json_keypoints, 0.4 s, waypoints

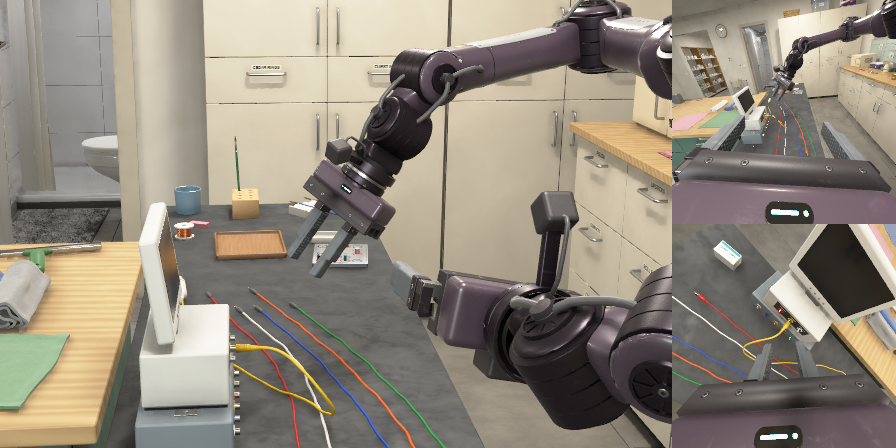R 506 -423 243, 57 0 -82, 60 -68 42, 32. L 439 62 367, 3 -99 -10, -98 -1 -21, 110. Camera 683 824 641, -16 -95 -27, -99 17 0
{"right": {"points": [437.1, -423.0, 341.6, 490.0, -405.2, 232.2, 521.5, -440.9, 254.2]}, "left": {"points": [435.2, 181.3, 378.7, 375.1, 61.5, 352.8, 502.1, 62.3, 380.5]}}

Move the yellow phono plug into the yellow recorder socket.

{"right": {"points": [481.0, -426.4, 289.7, 546.0, -403.7, 187.9, 551.2, -456.0, 193.2]}, "left": {"points": [435.0, 181.3, 378.6, 374.9, 61.6, 352.8, 501.8, 62.4, 380.7]}}
